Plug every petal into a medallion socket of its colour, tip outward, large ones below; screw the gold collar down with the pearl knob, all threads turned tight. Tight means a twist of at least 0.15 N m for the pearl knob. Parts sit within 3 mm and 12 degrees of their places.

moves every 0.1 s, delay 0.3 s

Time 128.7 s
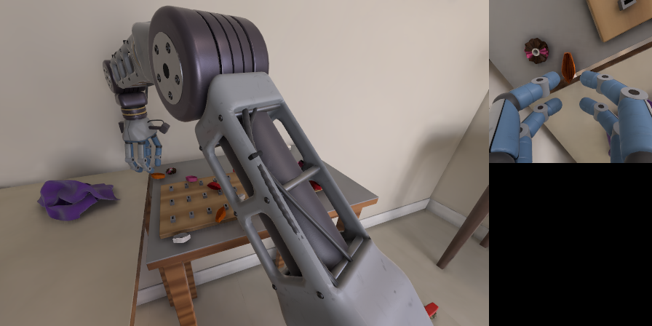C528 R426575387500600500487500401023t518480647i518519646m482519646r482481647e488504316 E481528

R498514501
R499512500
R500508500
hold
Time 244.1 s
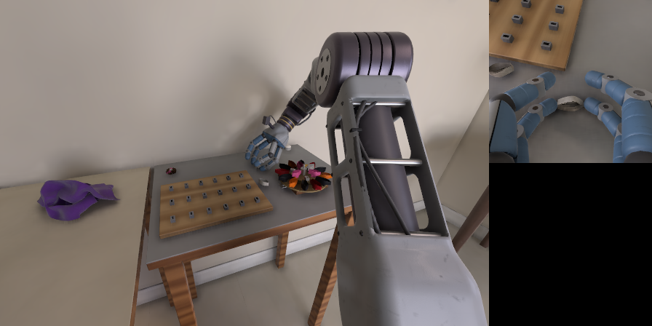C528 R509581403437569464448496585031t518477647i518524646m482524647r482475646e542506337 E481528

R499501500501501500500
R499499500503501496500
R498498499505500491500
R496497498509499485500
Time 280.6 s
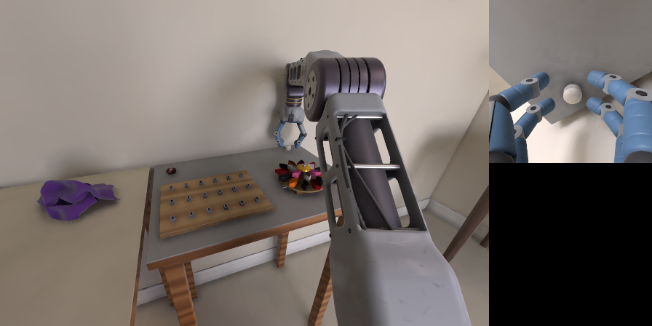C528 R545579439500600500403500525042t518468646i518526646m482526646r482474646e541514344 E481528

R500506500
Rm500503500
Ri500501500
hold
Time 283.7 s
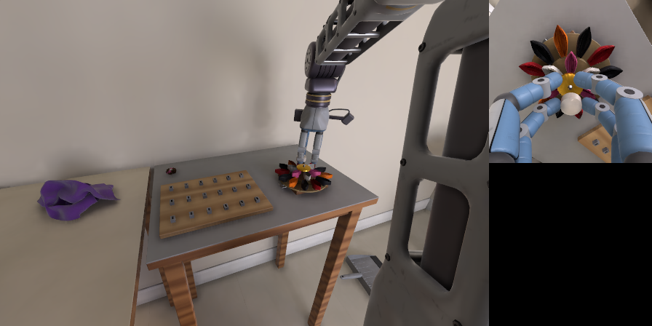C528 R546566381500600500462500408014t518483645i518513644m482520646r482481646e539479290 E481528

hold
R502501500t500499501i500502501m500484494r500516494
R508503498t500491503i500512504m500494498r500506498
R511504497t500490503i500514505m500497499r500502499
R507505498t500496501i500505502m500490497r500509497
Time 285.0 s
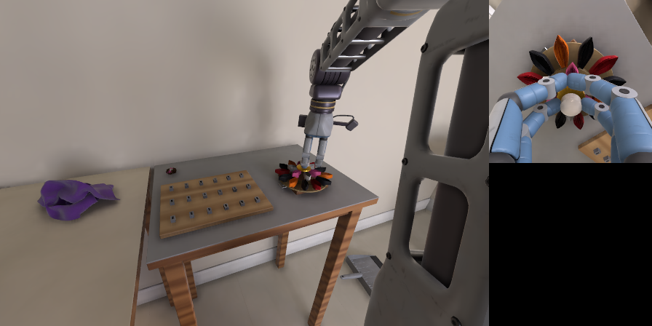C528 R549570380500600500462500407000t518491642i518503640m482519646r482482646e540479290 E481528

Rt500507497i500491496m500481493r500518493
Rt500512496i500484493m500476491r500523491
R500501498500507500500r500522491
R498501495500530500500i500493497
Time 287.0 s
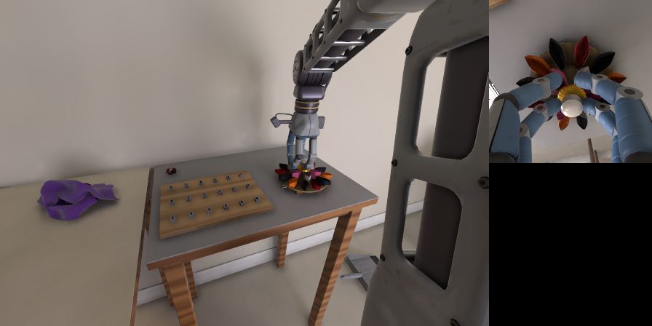C528 R540570383500600499529500596009t518485644i518511644m482520646r482482645e538480293 E481528

R508500506500560500500t500499501i500500501m500483494r500515495
R509500504500560500500t500493503i500510505m500493498r500505499
R510500501501560500500t500490504i500513505m500497500r500501500
R510500499501560501500t500496501i500506502m500491497r500508498
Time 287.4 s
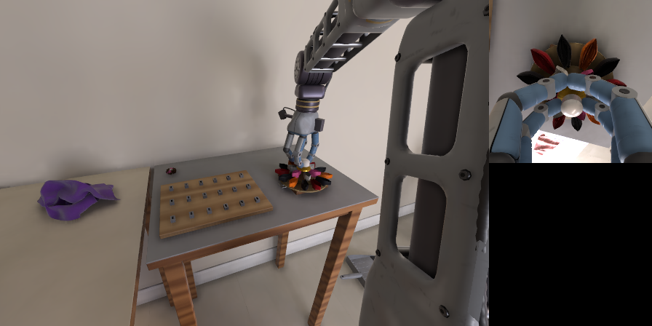C528 R542570386500600500588500548000t518491642i518503640m482519646r482483645e538481296 E481528

R510500497500560501500t500506497i500492496m500482493r500517493
R509501495500560500500t500512495i500484492m500476490r500523490
R508500494500560500500
R506500492500560500500i500493497m500478491
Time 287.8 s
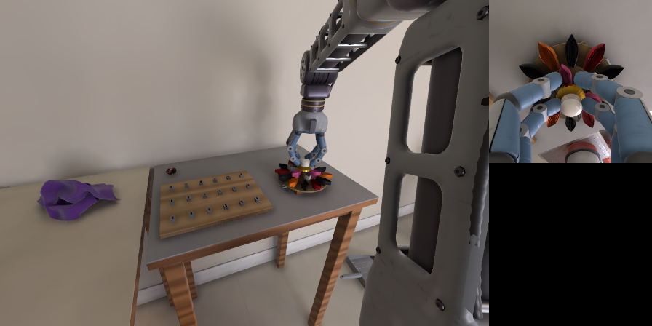C528 R546570386499600500593501463013t518484645i518512644m482520646r482481646e540481296 E481528

R504500492500553500500t500499501i500500501m500484494r500517494
R502499495500531500500t500493503i500510504m500494498r500507498
Rt500490504i500513505m500498500r500502500
R500500500500501500500t500496501i500506502m500492497r500508497
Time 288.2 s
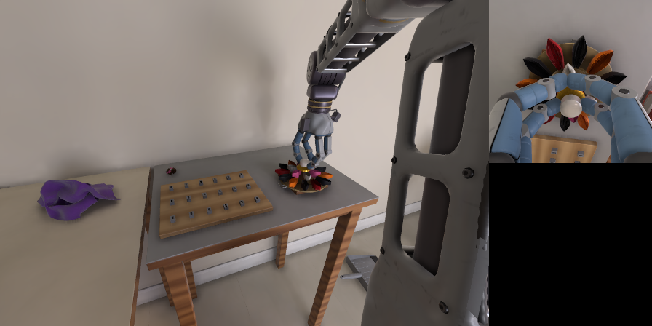C528 R549570383500600500531500405000t518491642i518503640m482518645r482482645e540480293 E481528

Rt500506497i500492496m500482493r500518493
Rt500512495i500484493m500477490r500523490
hold
Ri500493497
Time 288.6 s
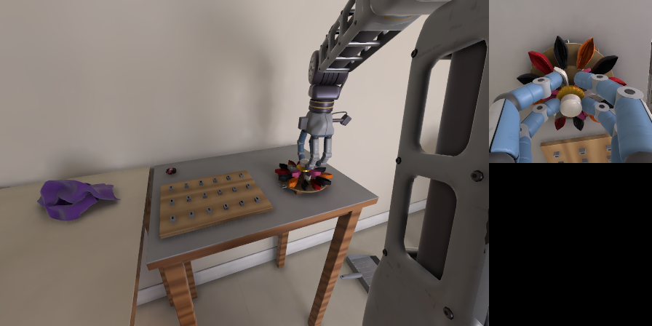C528 R549570382500600500514500401013t518484645i518512644m482519646r482481646e540480293 E481528

Rt500497501i500503501m500486495r500513495
Rt500491503i500513505m500497499r500503499
Rt500490504m500498500r500502500
Rt500496502i500507503m500494498r500507498
Rt500506498i500492497m500484494r500516494
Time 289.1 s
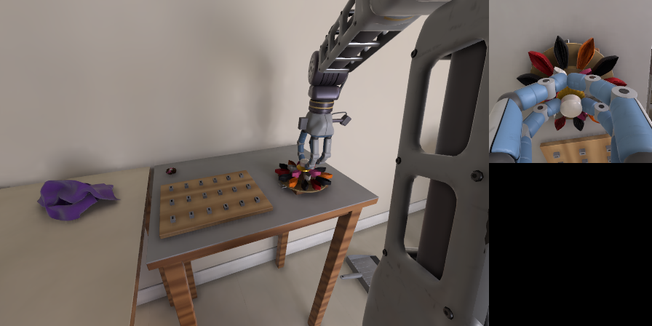C528 R549570382500600500514500401000t518489642i518504640m482519646r482481645e540480293 E481528

Rt500513494i500483492m500476490r500523490
Rt500511495
Rt500506498i500492496
Rt500501500i500499500m500482493r500518493
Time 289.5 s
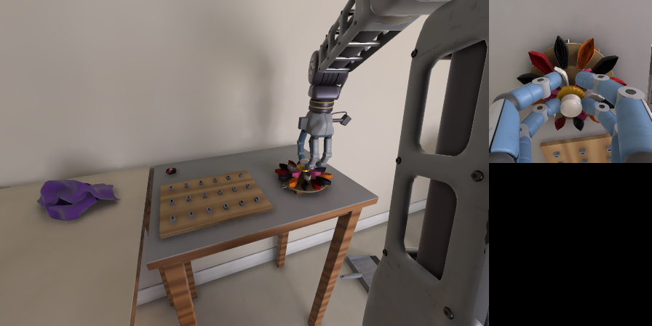C528 R549570382500600500514500401007t518487644i518509643m482519646r482481646e540480293 E481528

Rt500494503i500508504m500492498r500509498
Rt500490504i500513506m500498500r500502500
Rt500491503i500513505m500498500
Rt500492502i500511503m500501500r500499500
Rt500493501i500511501m500505500r500495500
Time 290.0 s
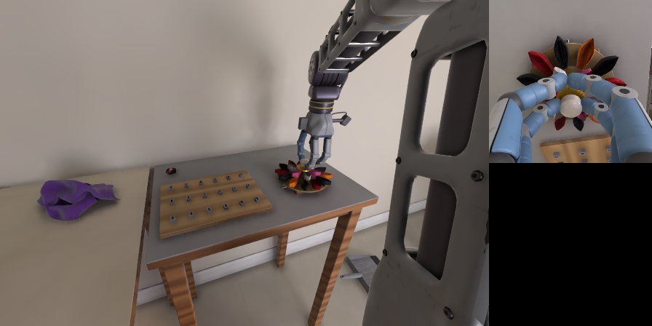C528 R549570382500600500514500401002t518488644i518507642m482519646r482481646e540480293 E481528

Rt500493501i500509501m500506500r500494500
hold
hold
hold
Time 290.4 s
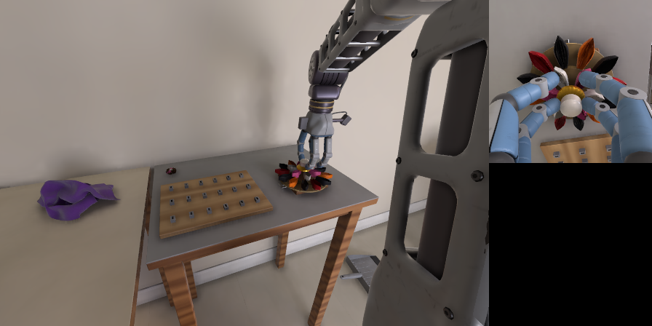C528 R549570382500600500514500401030t518476646i518523646m482523646r482477646e540480293 E481528

Ri500501500
R499500502500489500500
R497500505500468500500
R495500506500451500500
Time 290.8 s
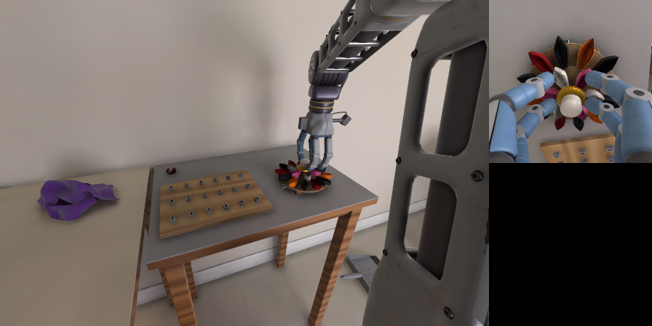C528 R549570383500600500516500401035t518474647i518525647m482526647r482474646e540480293 E481528

R493500506500444499500
R492500504500443499500
R492500501500443500500
R493500498500443500500
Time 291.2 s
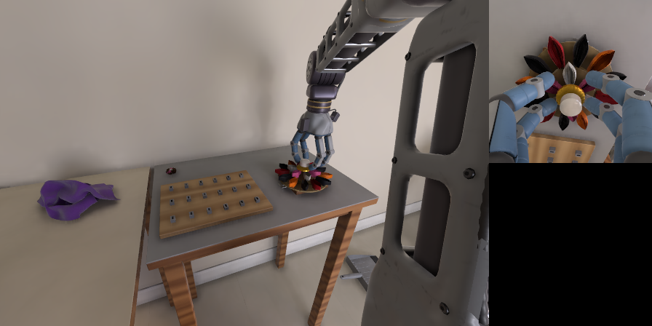C528 R547570385500600500576500435036t518474647i518526647m482526647r482474646e540480295 E481528

R493500496500443500500
R495500496500443499500
R497499495500443499500
R499499495500443500500
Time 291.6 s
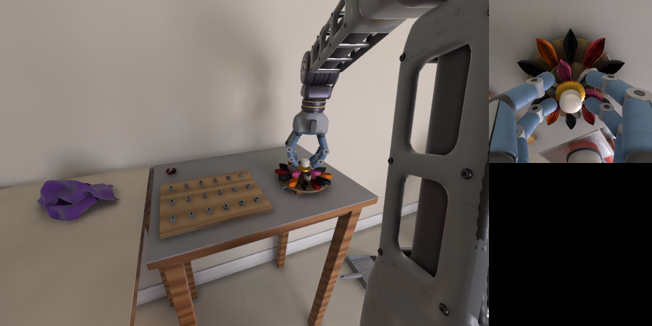C528 R544570384500600500599500514036t518474647i518526647m482526647r482474646e539480294 E481528

R501500495499443500500
R502501496499443499500
R503500497500443499500
R504500498500444500500
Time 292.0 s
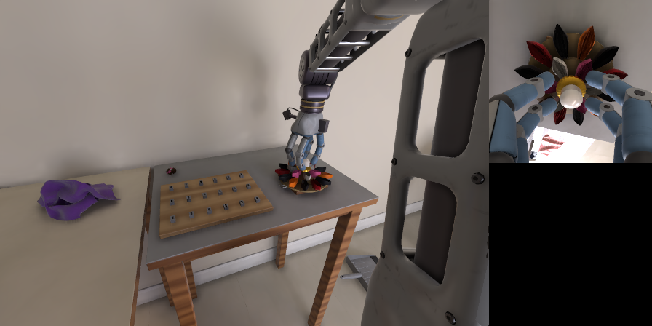C528 R543570382500600500564500577036t518474647i518526647m482526647r482474646e539480292 E481528

R504500500500444500500
R503500502500443499500
R503500504500443499500
R502500505499443499500
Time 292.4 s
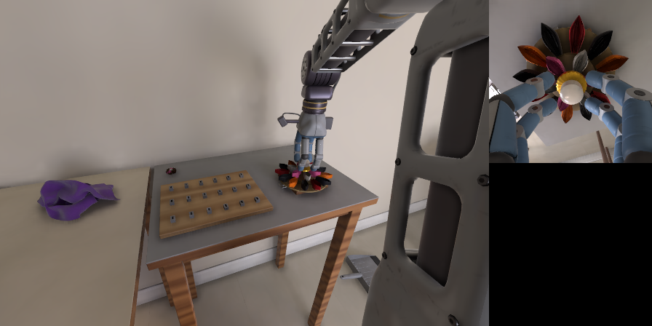C528 R545570382500600500476500597036t518474647i518526647m482526647r482474646e539479291 E481528

R500500505499443499500
R498500505500443500500
R496500505500443500500
R495500505500443499500
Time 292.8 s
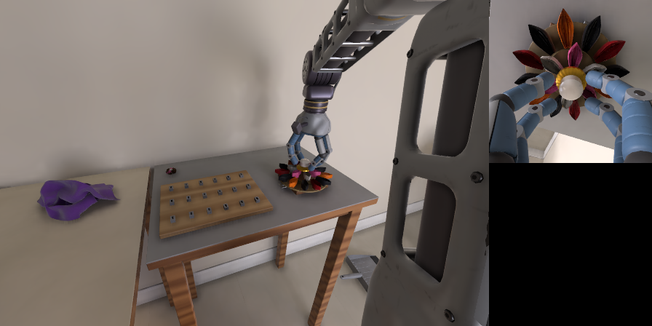C528 R545570383500600500411500546036t518474647i518526647m482526647r482474646e539480293 E481528

R493500503500443499500
R493500501500443500500
R493500498500443500500
R493500496500443499500
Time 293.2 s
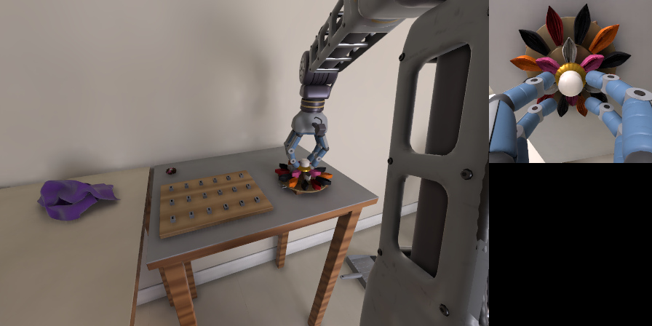C528 R543570385500600500406500465036t518474647i518526647m482526647r482474646e539480295 E481528

R494500494500443499500
R496500494500454500500
R499500496500476500500
R500500499
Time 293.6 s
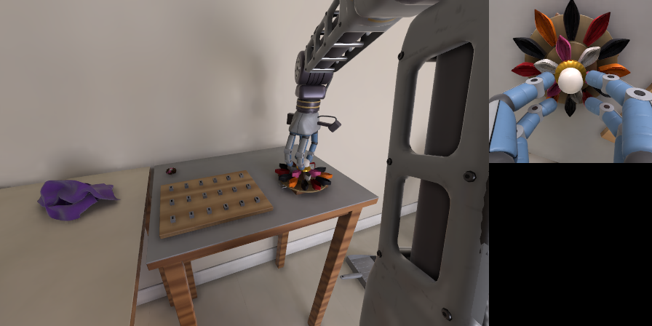C528 R541570384500600500454500411036t518474647i518526647m482526647r482474646e538480293 E481528

hold
hold
Rt500504500i500497500m500497500r500502500
Rt500507500i500493500m500493500r500506500
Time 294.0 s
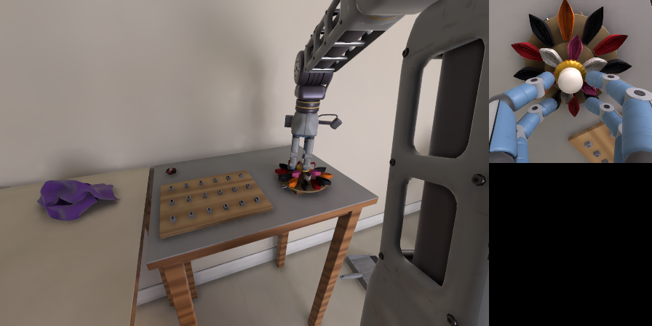C528 R540570383500600500474500403036t518474647i518526647m482526647r482474646e538480292 E481528

Rt500510500i500490500m500490500r500509500
Rt500505500i500495500m500495500r500510500
Rt500501500i500500499m500495500r500504500
R500500500500503500500t500500499i500500499m500496500r500504500
R501500503500523500500t500509497i500488496m500491497r500507497
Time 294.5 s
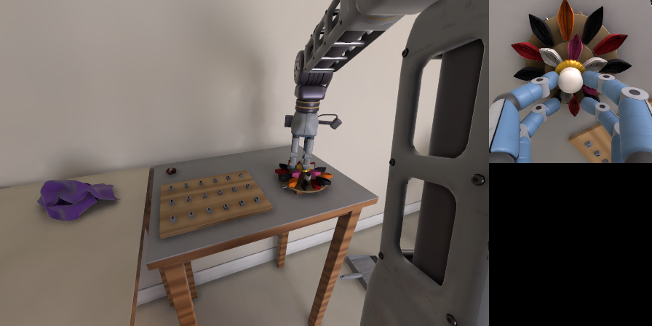C528 R540570383500600500474500403024t518481647i518521647m482518647r482483646e538480292 E481528

R503500506500544500500t500516494i500479493m500483493r500516493
R505500506500554501500t500520492i500473489m500479489r500521490
R507500505500556501500m500484492r500515492
R508500503500557500500t500519492r500512494
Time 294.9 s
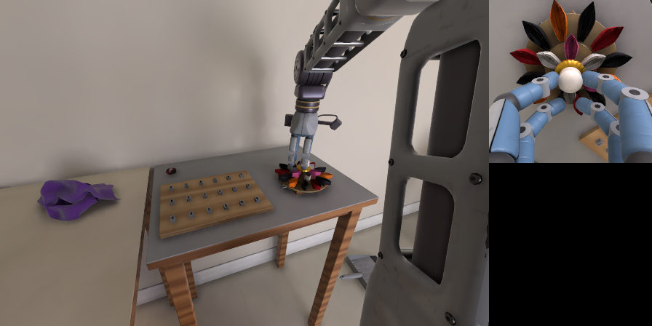C528 R541570384500600500436500423021t518482647i518519646m482506643r482493642e538480294 E481528

R508500502500557500500
R508500500500556501500i500474489
R508500498500556501500
R508500497500557500500
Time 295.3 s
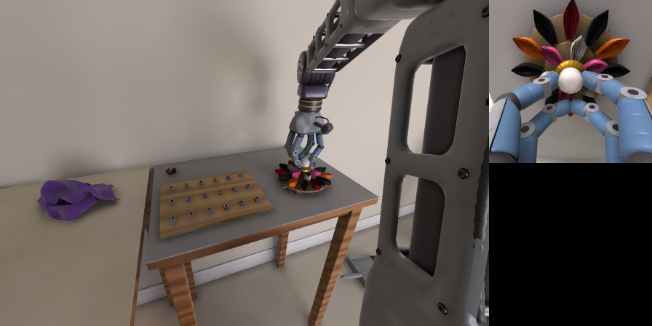C528 R544570386500600500401500485020t518483647i518519646m482505642r482494642e539481295 E481528

R507500495500557500500
R506500494500556500500
R505499493500556501500
R503499492500556501500
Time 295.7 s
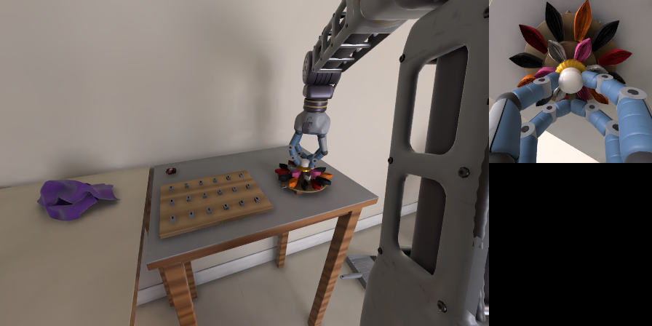C528 R547570384500600500430500571020t518483647i518519646m482505642r482494642e540480295 E481528

R501500491500557500500
R500500491500557500500
R498499492500556500500
R496499493500556501500t501517493i499474489m500489495r500511495
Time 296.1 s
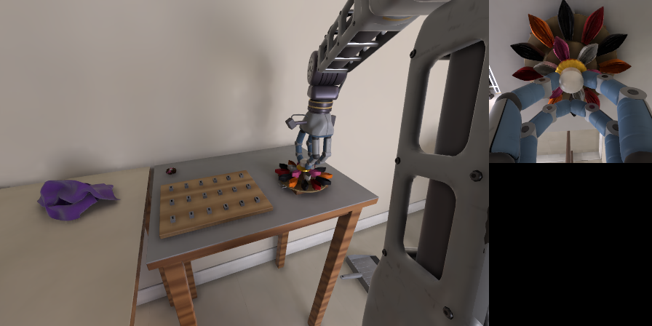C528 R549570382500600500495500600020t518483646i518519647m482505642r482494642e540479292 E481528

R495500493500556501500
R494500494500557501500
R493499496500557500500
R492499498500556500500t500516493i499475489m500490495r500510495
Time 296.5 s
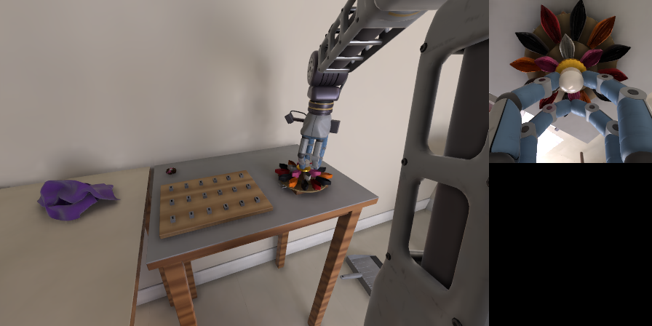C528 R547570378500600500577500564020t518483647i518519647m482506642r482494642e539479289 E481528

R492499499501556501500
R492499501501557501500i499476490r500509496
R492499503500557500500i499476490
R493499504500556500500
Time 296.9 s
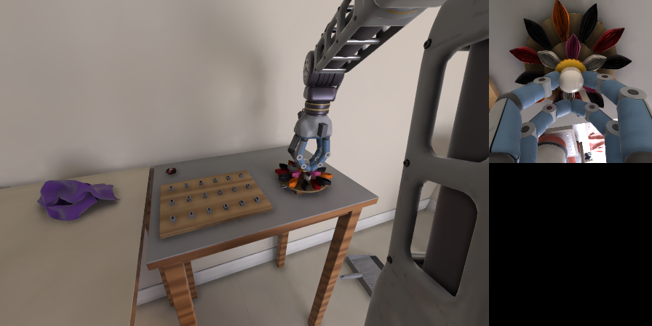C528 R544570377500600500599500486020t518483647i518519646m482506642r482494642e539478288 E481528

R494500505501556501500
R496499506501557501500
R497499507500553501500
R498499505500534500500
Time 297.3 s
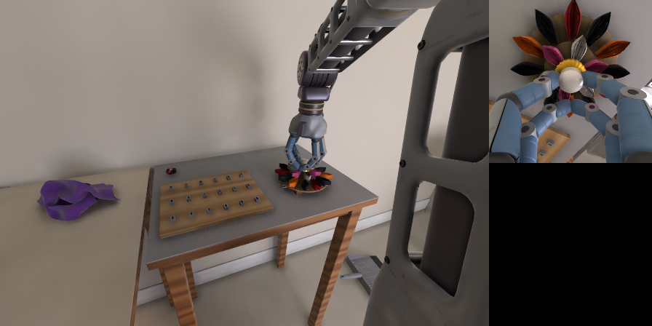C528 R541570379500600500564500424020t518483647i518519646m482506642r482494642e538479289 E481528

hold
hold
hold
R500499500500500500500
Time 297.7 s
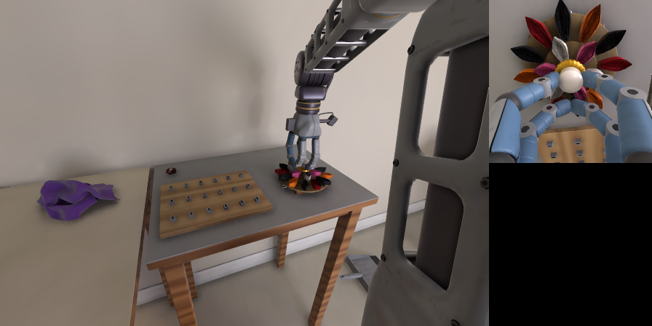C528 R540570381500600500519500402020t518483647i518519646m482506642r482494642e538479291 E481528

Rt500513495i500481493m500492496r500508496
Rt500504499i500493498m500497499r500503499
Rt500499500i500501500m500501500r500499500
hold
R500500500m500501500r500499500
Rt500500499i500500499r500499500
Rt500497500i500502500m500503500r500497500
Rt500493500i500507500m500510502r500490502
R500500499500496500500t500494500m500513503r500487503
R501500496500477500500t500498500i500503500m500512503r500488503
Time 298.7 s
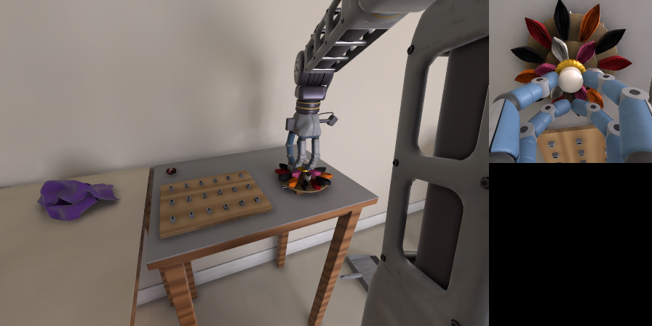C528 R540570381500600500519500402026t518480647i518521647m482508643r482492643e538479291 E481528

R503500494500456500500i500499500m500508502r500492502
R504500493500446500500m500505501r500495501
R505500494500444499500i500498500
R507500496500444499500
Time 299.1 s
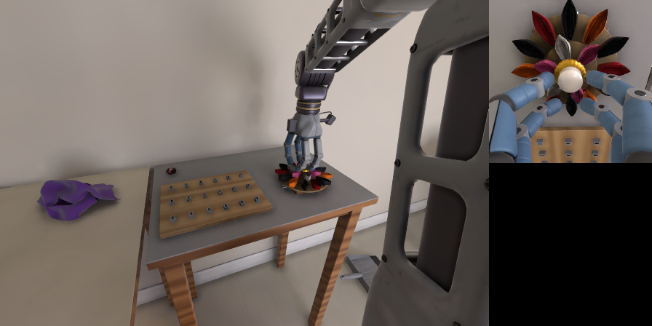C528 R541570380500600500550500413035t518475647i518526647m482521646r482479646e538479290 E481528

R508500497500444499500m500501500
R508500498500443500500m500501500
R508500500500443500500
R508500502500444499500
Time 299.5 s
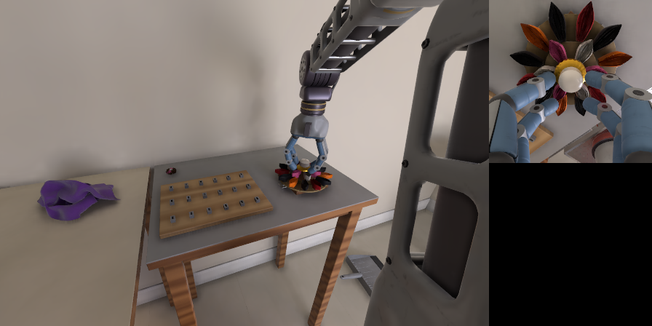C528 R543570378500600500597500478033t518475647i518525647m482523646r482476646e538478288 E481528

R508500503500444499500
R507500504499443499500
R505500506499443499500
R503500507500444500500
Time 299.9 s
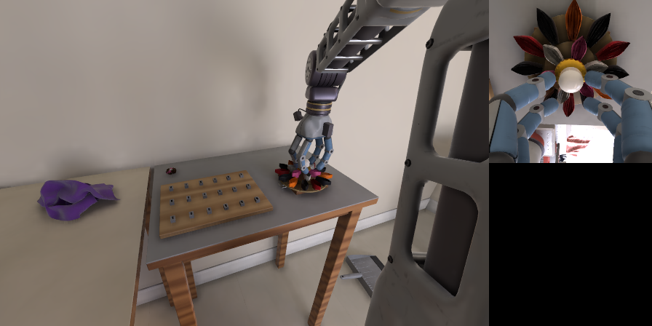C528 R547570378500600500582500557033t518475647i518525647m482524646r482476646e539478288 E481528

R503500508500444500500
R501500508500443499500
R499500508500443499500
R497500508500444500500
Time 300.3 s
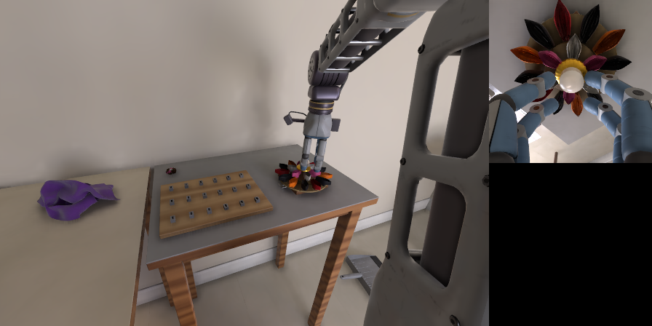C528 R549570381500600500513500599033t518475647i518525647m482524646r482476646e540479291 E481528

R496501507500444500500
R495500506500444499500
R494500505500443499500
R493500503500443499500
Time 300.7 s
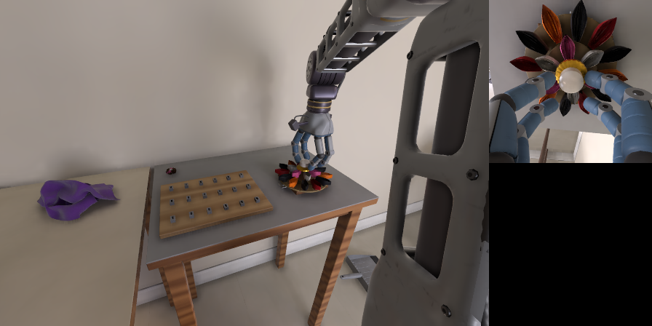C528 R547570384500600500427500569033t518475647i518525647m482524646r482476646e540480294 E481528

R492500502500444500500
R491500500500444500500
R492500499500444499500
R493500497500444499500
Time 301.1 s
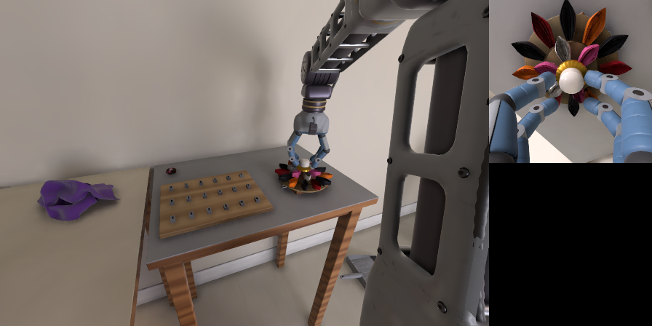C528 R545570386500600500400500503033t518475647i518525647m482524646r482476646e539480295 E481528

R494500495500443499500
R494500494500443500500
R495499494500448500500
R498500496500467499500
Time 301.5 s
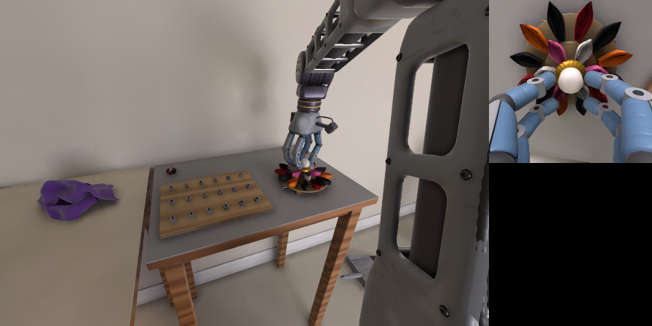C528 R542570385500600500431500428033t518475647i518525647m482524646r482476646e538480294 E481528

R499500498500487499500
hold
R500500500
Rt500503500i500498500m500499500r500501500
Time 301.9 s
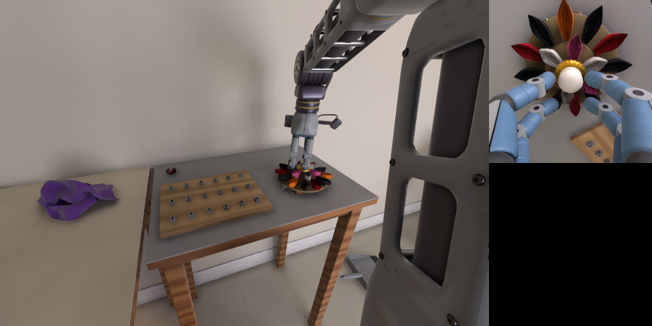C528 R540570383500600501475501403033t518475647i518525647m482524646r482476646e538480292 E481528

Rt500506500i500494500m500495500r500505500
Ri500495500m500492500r500508500
Rt500506500i500495500m500495500r500504500
Rt500501499i500500499m500495500r500504500
Rt500503499i500497499m500499500r500501500
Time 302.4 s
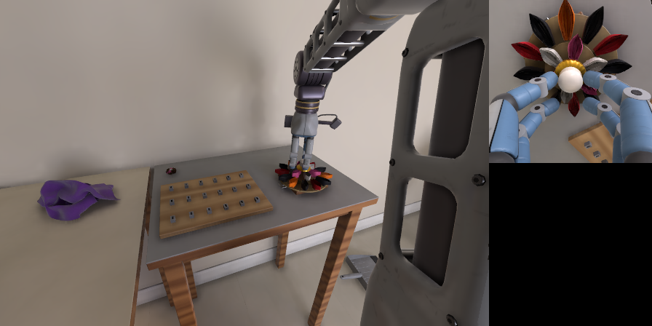C528 R540570383500600501475501403026t518480647i518521647m482521647r482480646e538480292 E481528

R500500500500504500500t500509497i500488496m500490497r500510497
R502500503500523501500t500516494i500479492m500482492r500518492
R504500505500544501500t500519492i500474489m500478490r500522490
R505500506500555501500m500485492
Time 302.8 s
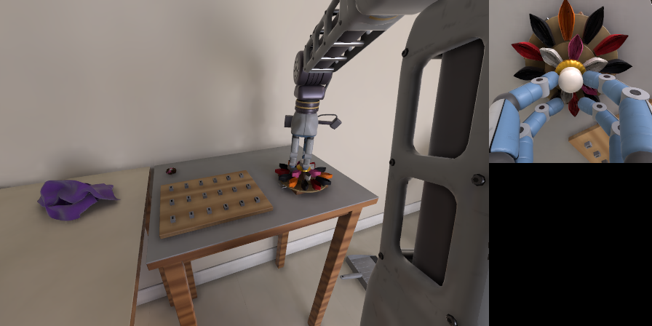C528 R540570383500600501469501405023t518481647i518520647m482513645r482487645e538480292 E481528

R506500505500556500500t500516493i500477491m500491496r500509496
R507500504500556500500t500511496i500485495m500498500r500502500
R508500502500557501500t500513496i500482494m500496499r500504499
R508500501500557501500t500514495i500480493m500493497r500507497
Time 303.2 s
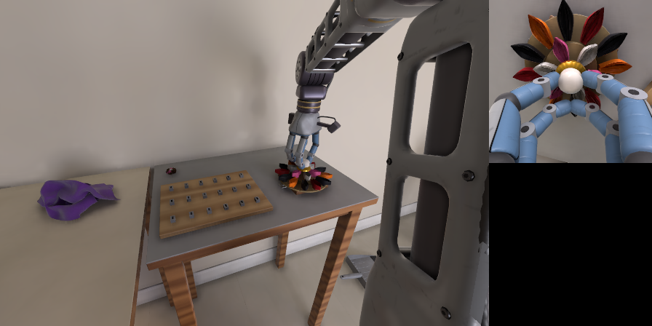C528 R543570385500600500411500455021t518482646i518519646m482506642r482494642e538480295 E481528

R508500499500556500500t500516494i500477491m500490495r500510495
R507500497500556500500t500517493i500474489m500488494r500511494
R507500496500557501500t500518493i500473489r500512494
R506500494500557501500i500474489
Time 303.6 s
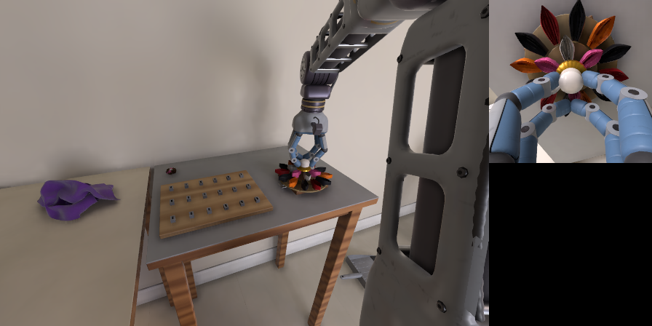C528 R546570385500600500403500526021t518482647i518520647m482506643r482494642e539481295 E481528

R505500493500556500500
R503500493500556500500
R502500492500557500500t500516493i500475490m500490495r500510495
R500500492500557500500
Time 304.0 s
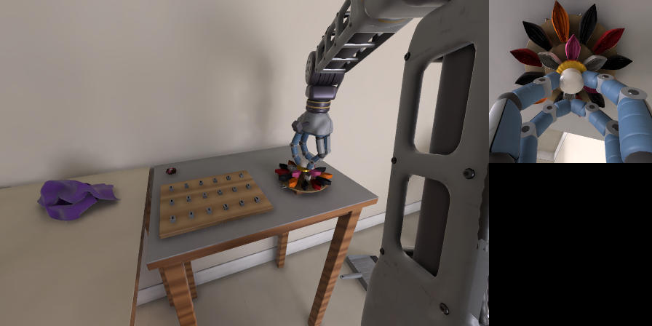C528 R548570383500600500464500593021t518483647i518520647m482506643r482495642e540480293 E481528

R499500492500556500500
R497500492501556500500t500515494i500476491m500491496r500509496
R496500493501556501500
R495500494500557501500
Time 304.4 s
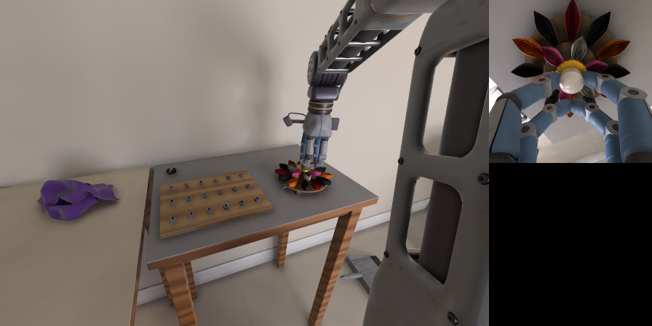C528 R548570380500600499535500594021t518483647i518520647m482506643r482494642e540479291 E481528

R494500495500557501500
R493500497500556500500t500515494i500477491r500508496
R492500498500556500500m500492496
R492500500500557501500t500515494i500478491
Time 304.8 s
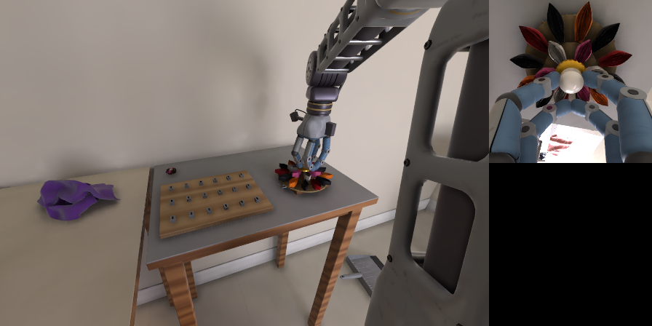C528 R546571378500600500593500537021t518483647i518520647m482506643r482494642e539478288 E481528

R492500501500557501500
R493500503500557501500
R494500505500556501500
R495500506500556501500
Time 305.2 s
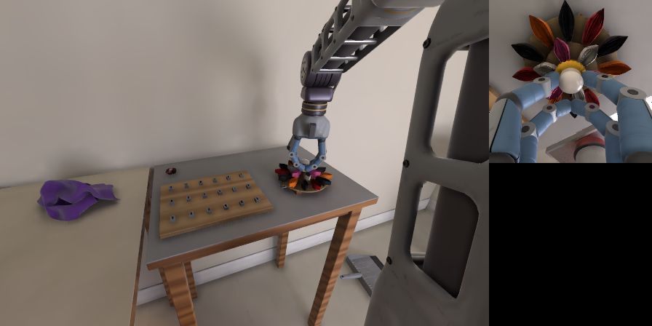C528 R542571378500600500585500447021t519482647i518519647m482506643r482494642e538478288 E481528

R496500506500553501500
R497500504500534500500
hold
R499500500500502500500
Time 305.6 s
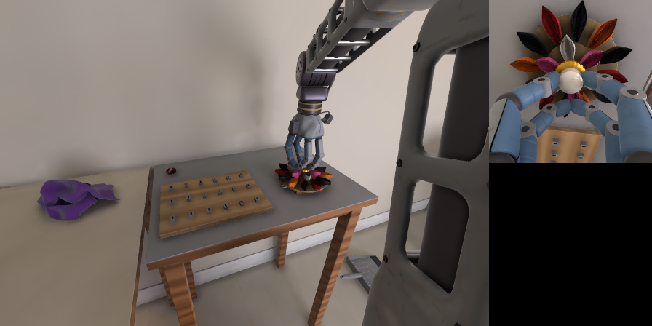C528 R540571381500600501523501403021t519482647i518519647m482506643r482494642e538479290 E481528

hold
Rt500511495i500483494m500494497r500506497
Rt500504499i500494498m500498499r500502499
Rt500499500i500501500m500501500r500499500
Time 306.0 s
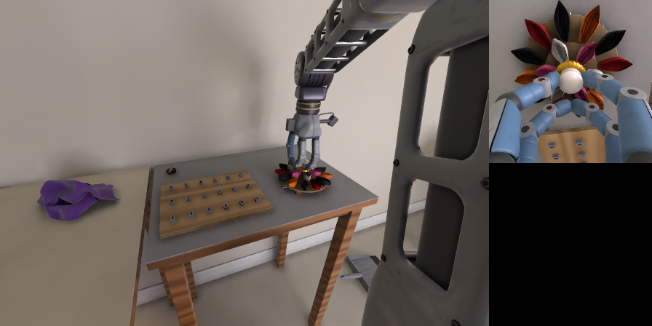C528 R540571381500600500519500402024t519480647i518521647m482507643r482493643e538479291 E481528

hold
Ri500501500m500501500r500499500
Rt500500499m500501500r500499500
Rt500497500i500502500m500503500r500497500
Rt500494500i500506500m500510502r500490502
R500500499500496500500t500494500i500507500m500513503r500487503
R501500497500477500500t500497500i500503500m500512503r500488503
R503500494500456500500t500500499i500500499m500508502r500492502
